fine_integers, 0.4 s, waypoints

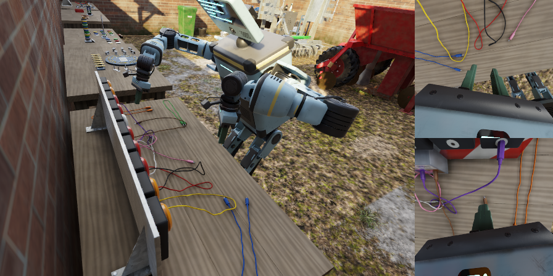R 560 -242 136, 30 6 -95, 23 -97 1, 0. L 386 322 228, 8 -4 -100, -42 -91 0, 32. Base. Camera 785 871 686, -43 -70 -57, -88 47 9
55962,-24250,13596,-30559,-3599,-4842,0,38551,32205,22826,30464,-6788,1313,3250,0,0,0

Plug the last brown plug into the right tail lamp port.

57277,-23714,4566,-30199,-3633,-6098,0,38577,32193,22818,30464,-6787,1308,3250,-13,-1,-1
